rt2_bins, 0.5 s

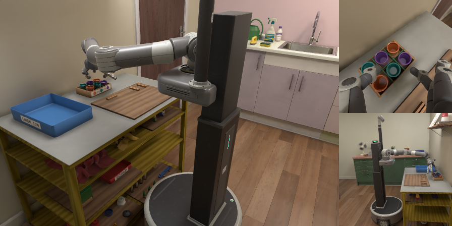R 792 -7 912, 42 -39 -82, -67 -74 1, 78, tips 0 -51 176, 30 112 168, 0 50 178, -30 118 163. Base. Camera -483 980 1433, 51 -73 -45, -82 -58 2

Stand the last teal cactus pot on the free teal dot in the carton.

0 84 128 173 128 128 128 122 128 128 128 128 128 129 128 128 128 128 131 125 128 128 128
